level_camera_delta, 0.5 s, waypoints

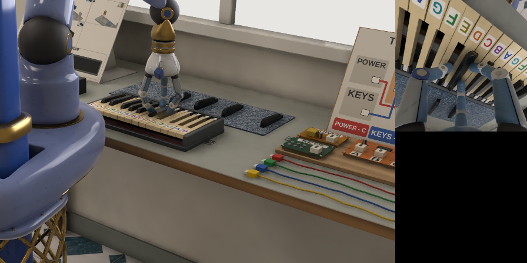R -65 554 1634, 0 100 -1, -83 1 55, 38, tips 0 -27 147, 23 14 147, -24 14 146. Base. Camera 611, 2 35 94, 100 -5 0

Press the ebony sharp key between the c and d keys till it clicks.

R503500498500500500499t500500500i500500500m501499500 B500500500
